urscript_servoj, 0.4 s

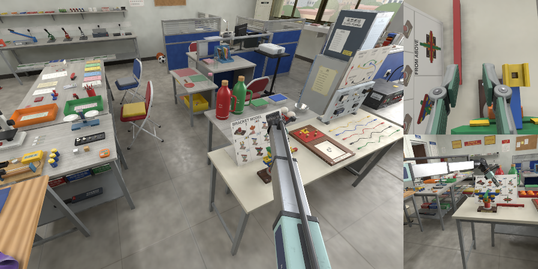R joints -12 89 206 199 -31 -69 -120, 996 95 218, 44 -40 -80, -66 -75 1, 28. Torso joints 704. Base. Camera 33 206 926, 71 32 -63, 42 -91 0
servoj([-0.2158, 1.5553, 0.206, 0.199, -0.5450, -1.2010, -2.0969])
rq_move(180)
set_torso([0.704])
set_base([0.000, 0.000, 0.0000])

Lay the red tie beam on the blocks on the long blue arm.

servoj([-0.1382, 1.5104, 0.255, 0.249, -0.4095, -1.1924, -2.1893])
set_base([0.000, 0.000, 0.0001])
